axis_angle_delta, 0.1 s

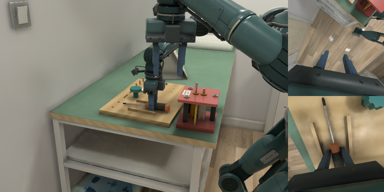R 515 -29 835, -1 0 -100, -12 -99 0, 35. L 420 343 1107, 0 -1 -100, -97 -25 0, 46. Base. Camera 351 989 1310, 18 -90 -39, -98 -20 1

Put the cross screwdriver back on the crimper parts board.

right gripper: 4.5
base: 0.0 0.0 0.0
